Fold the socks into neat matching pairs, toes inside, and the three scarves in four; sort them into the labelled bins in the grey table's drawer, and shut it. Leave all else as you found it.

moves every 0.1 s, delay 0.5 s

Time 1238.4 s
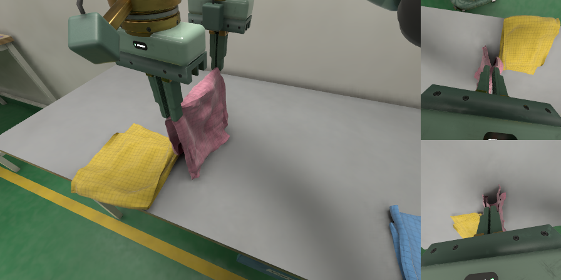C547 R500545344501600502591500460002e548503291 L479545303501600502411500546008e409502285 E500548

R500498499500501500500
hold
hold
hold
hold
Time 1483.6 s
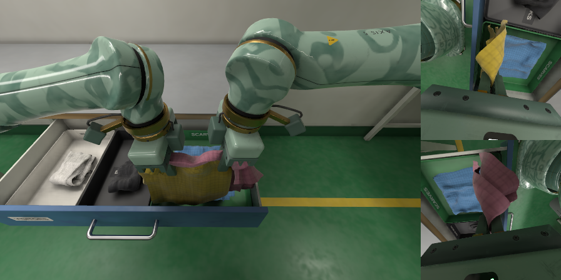C547 R503578298484599500514502401005e584520292 L476581298509600500503500600005e400540290 E500548

R500511507498500500500 L500511507498499500500
R500511508 L500511508498500500500
R500511510499500500500 L500511509499500500500
R499511511 L500512511
R499512511499501500500 L500512512499500500500
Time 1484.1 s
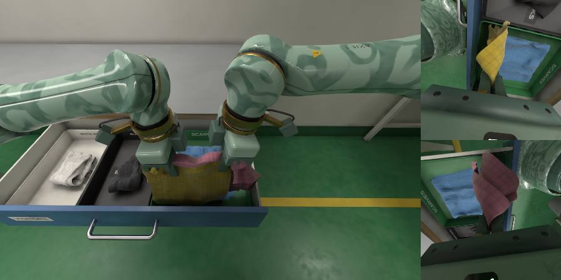C547 R503584301484599496514498401005e584524293 L476587301509599496503504600005e401545290 E500548

R500512512 L500512512
R501512513499500500500 L500512512499500500500
R500512513 L500512512
R499512513 L500512513
R500513513 L500512513500500500500e505513499
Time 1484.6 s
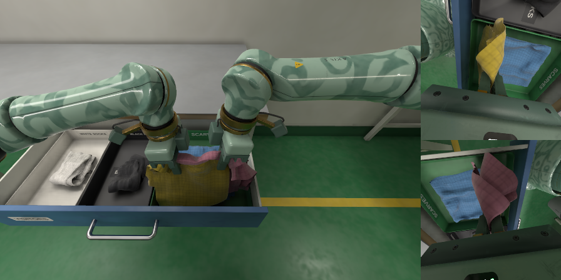C547 R503591307484598493514495401005e582528294 L476594307509599493503507600005e402550290 E500548

R500513512 L500513512
R500513513 L500513512
R500512513500500501500 L499512513
R500512512 L500512512
R500512512 L500511512
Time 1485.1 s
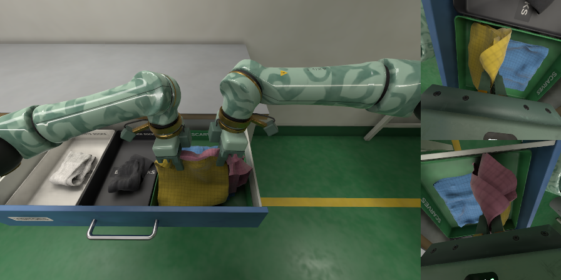C547 R503598315484598492514494401005e580533295 L476601314509599491503509600005e405556290 E500548

R500511512 L500511512
R500510511 L500510512
R500510511501501500500 L500509511501500500500
R500509511502501500500 L500509511502500500500
R500508510502500500500 L500509510
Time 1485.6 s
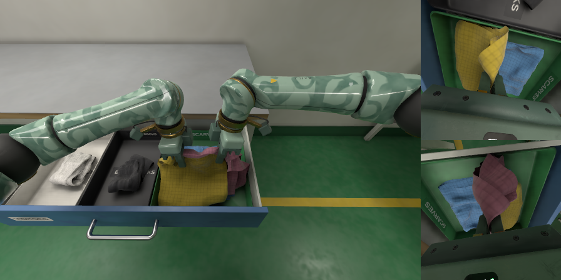C547 R503605322483598491515494401005e577537296 L476608321509599491503509600005e408561290 E500548

R500507509502500500500 L500508509502500500500
R500507509 L500506509
R500506508501500500500 L500505508
R500505507501500500500 L500505507502499500500
R500502504 L500503504
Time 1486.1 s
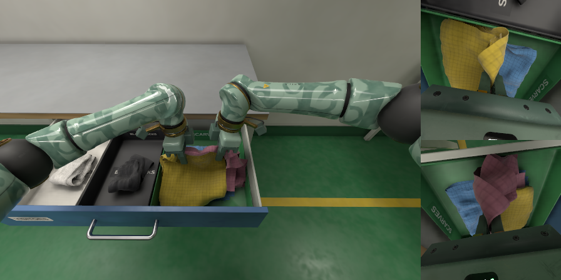C547 R503611328483598493514495401005e574541297 L475614328509599492504508600005e412564290 E500548

R500500501501500500500
hold
R500499499
L500499499
hold
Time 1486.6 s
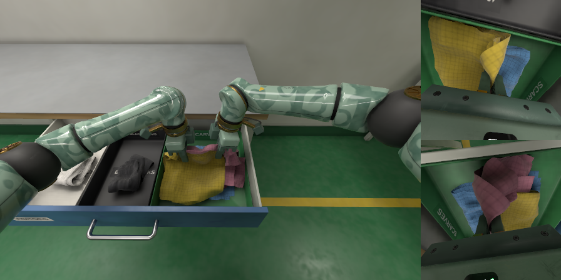C547 R503614332483598494514497401005e572543297 L475618332509599495503505600005e414566290 E500548

R500500500500500500507 L500499500500501500506
R500500502 L500499502
R500501504501500500513 L500499504501500500508
R500501505 L500498505
R500502505501500500524 L500498505501500500510
R500501505502500500500 L500499505502500500500
R500501505502500500510 L500500506502500500511
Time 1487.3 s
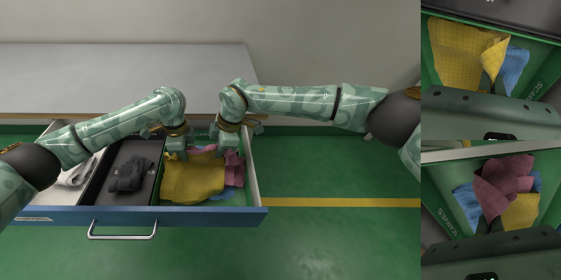C547 R503615333483598495514497401005e572543297 L475617332509599495503505600011e414566290 E500548

R500500506503500500500 L500499506502500500500
R500501506503500500511 L500499506503500500511
R500500505502500500500 L500499506503500500500
R500500505503500500500 L500499506503500500500
R500499506505500500500 L500497506505500500500
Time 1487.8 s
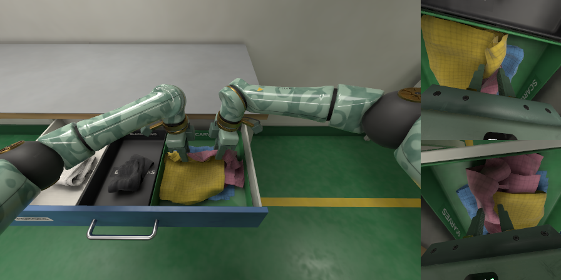C547 R503615336483599497514500401038e570544297 L475617335509600497503502600038e415566290 E500548

R501498506506501500503 L500496505507500500503
R500498506507501500500 L500496505507500500500
R500498506507500500500e502494500 L500496506507500500500
R500498506507500500500e502494500 L500496506507500500500
R500497506507500500500e502497500 L500496506506500500500
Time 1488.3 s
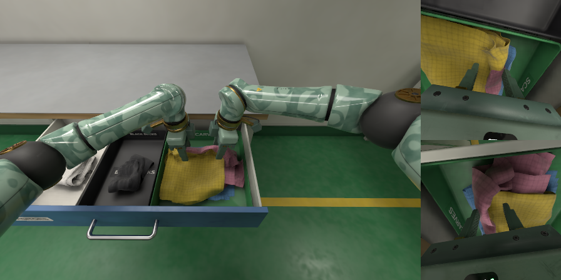C547 R502616339483599503514505401050e570544297 L475617339509600502503497600050e415566290 E500548

R500496506505500500500e502499500 L500496507505500500500
R500495507505500500500 L500496507505500500500
R500495507505500500500 L500495507505500500500
R500495508505500500500 L500495508505500500500
R500495508504500500500 L500495508505500500500
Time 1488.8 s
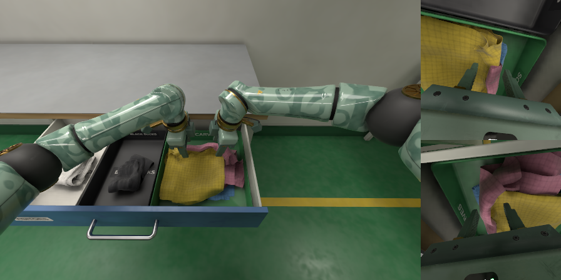C547 R503615343483597516514518403053e572542297 L475615342509598516503484599053e413566290 E500548

R500494507504500500500 L500494507504500500500
R500489504503500500500 L500489504503500500500
R500485502502500500500 L500485502
R500484502 L500483502501500500500
R500482500501500500495 L500482500501500500495
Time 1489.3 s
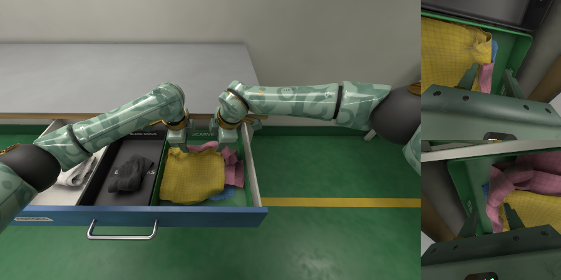C547 R502613347483596524514527405053e572541297 L475613347509597525504475597053e413566290 E500548

R500477496500500500500 L500478496500500500500
R500474493498500500496 L500474493498500500496
R500472491497500500500 L500472492497500500500
R500472491498500500496 L500473491498500500496
R500472491498500500500 L500473491498500500500
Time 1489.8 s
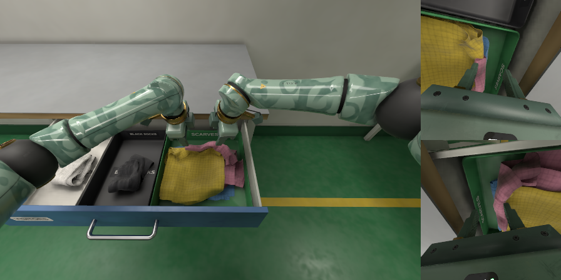C547 R502606349483594528514531406053e573537297 L475606349509595528504471596050e413563291 E500548

R500476493498500500500 L500476493498500500500
R500487496 L500486496
L500496498499500500500
hold
hold
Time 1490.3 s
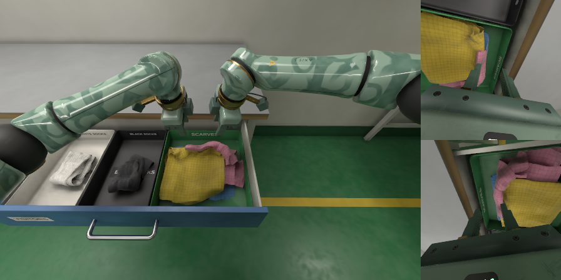C547 R503592346483595526514528405040e575528296 L475592345509596526504474596040e411554293 E500548

hold
R500499499
L501499500
hold
hold
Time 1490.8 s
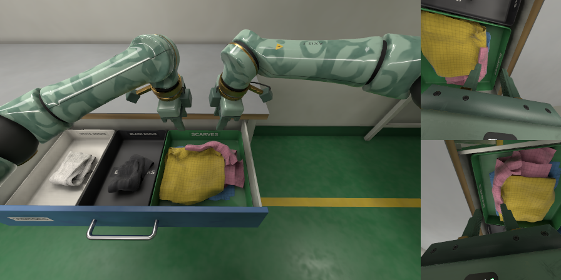C547 R503587344483596524514526404040e575526296 L475587344509597524503476597040e411551293 E500548

R500502496499500499495 L499503496500500500495
R500506492498501499489 L498507492499499500489
R500509490498503499500 L497509490498499501500
R501511489497503499492 L497510489498499501493
R501512488497503499500 L496512488498499501500
R500513487497503499492 L496513488497499501491
R500514488497504499500 L496515488497498501500e496510496
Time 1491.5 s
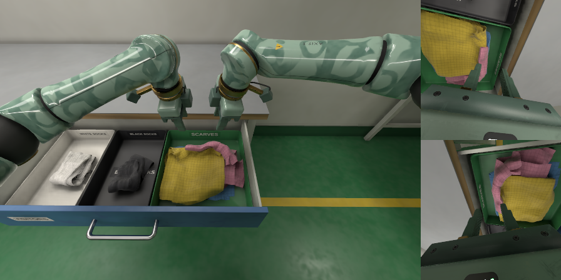C547 R503588343484596523513525404030e575527296 L475588343509597524503476597030e410552293 E500548

R501516488496504498494 L496516488497498501494e496512495
R501517489496504498500 L496516489497499500500
R501517490497504498495 L496517489497499500495
R501517491497503498500 L497518490497499501500
R500518491496502498500 L497518491496499501500
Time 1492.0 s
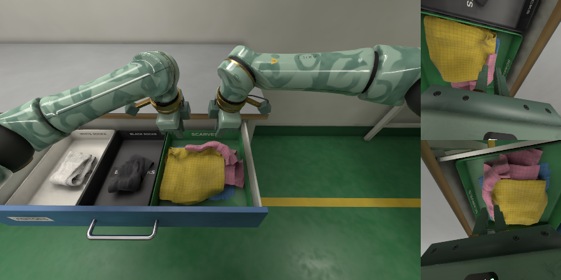C547 R503595337487597519508520402013e575530296 L473595337507598519502481598013e408556291 E500548

R501519492495501497500 L496519491496499501500
R501519493496500497500 L496518492496500501500
R501518495496500497500e491505502 L497518493496500501500
R501516496496500497500e490505502 L498517494496500501500
R501515497498500497500 L499515496
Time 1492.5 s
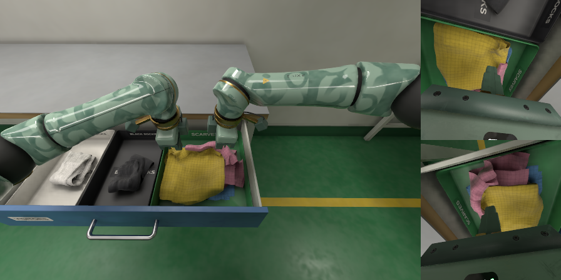C547 R503605332492599513502513401000e573534297 L471605331505599514499486599000e406561289 E500548

R501514498499500498500 L500513498499500500500
R501513500 L500512500
R501511501500500499500 L500510500
L500505500
hold
